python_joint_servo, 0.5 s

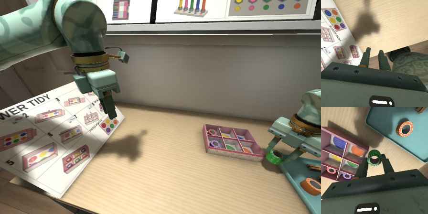R joints 108 62 -85 103 -128 119 49, 523 -337 897, 0 0 -100, -74 -67 0, 38. L joints 135 50 -87 114 -110 132 -14, 440 213 1056, 1 -1 -100, -56 -83 0, 24. Torso joints 187. Base. Camera 224 18 1238, 82 17 -55, 21 -98 0
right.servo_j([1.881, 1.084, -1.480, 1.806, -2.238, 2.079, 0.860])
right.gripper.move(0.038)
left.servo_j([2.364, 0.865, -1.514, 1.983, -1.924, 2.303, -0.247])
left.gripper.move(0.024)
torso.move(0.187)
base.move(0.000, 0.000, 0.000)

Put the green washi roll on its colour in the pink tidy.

right.servo_j([1.858, 0.786, -1.467, 1.630, -2.262, 2.068, 0.985])
right.gripper.move(0.000)
